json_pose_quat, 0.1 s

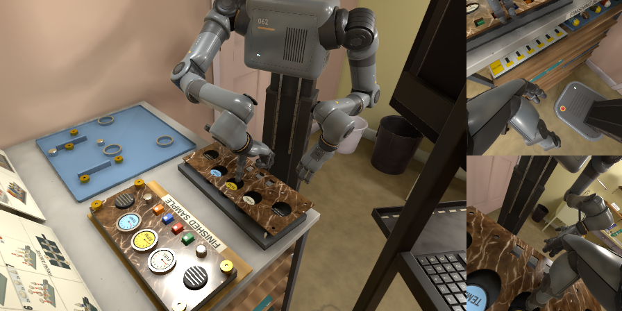R 460 56 943, -2 1 -100, -90 44 2, 93, tips 17 -8 123, 29 101 125, 6 102 125, -13 42 60. L 242 193 857, -59 -2 -80, -73 43 53, 80, tips 17 1 124, 28 -96 125, 6 -95 125, -17 -96 121. Base. Camera 1131 313 1533, -72 -35 -60, -44 90 1
{"right": {"position": [0.460, 0.056, 0.943], "rotation": [0.007, 0.531, -0.847, -0.009], "gripper": 0.093, "thumb": [0.017, -0.008, 0.123], "index": [0.029, 0.101, 0.125], "middle": [0.006, 0.102, 0.125], "ring": [-0.013, 0.042, 0.060]}, "left": {"position": [0.242, 0.193, 0.857], "rotation": [0.269, 0.509, -0.802, -0.160], "gripper": 0.080, "thumb": [0.017, 0.001, 0.124], "index": [0.028, -0.096, 0.125], "middle": [0.006, -0.095, 0.125], "ring": [-0.017, -0.096, 0.121]}, "base": [0.000, 0.000, 0.000]}

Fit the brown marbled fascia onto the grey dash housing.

{"right": {"position": [0.459, 0.051, 0.951], "rotation": [0.007, 0.499, -0.867, -0.010], "index": [0.028, 0.100, 0.125], "middle": [0.006, 0.102, 0.124], "ring": [-0.013, 0.041, 0.065]}, "left": {"thumb": [0.017, 0.002, 0.124], "index": [0.028, -0.096, 0.124], "ring": [-0.016, -0.095, 0.121]}}
